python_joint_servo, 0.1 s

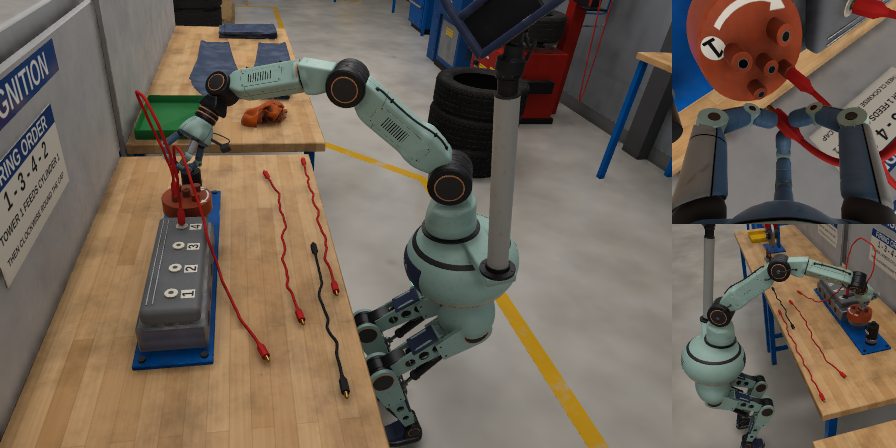R joints 22 36 60 50 60 -82, 697 -110 190, 53 45 -72, 55 46 70, 16, tips 0 -16 131, 14 6 132, -15 8 131. Torso joints 158. Base. Camera 514 1176 834, -17 -82 -54, -98 16 6
arm.servo_j([0.381, 0.633, 1.041, 0.879, 1.040, -1.434])
arm.gripper.move(0.016)
arm.move_thumb(0.000, -0.016, 0.131)
arm.move_index(0.014, 0.006, 0.132)
arm.move_middle(-0.015, 0.008, 0.131)
torso.move(0.158)
base.move(0.000, 0.000, 0.000)

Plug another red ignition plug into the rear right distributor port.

arm.servo_j([0.382, 0.637, 1.043, 0.885, 1.044, -1.435])
arm.gripper.move(0.001)
arm.move_index(0.001, 0.005, 0.124)
arm.move_middle(-0.003, 0.004, 0.123)
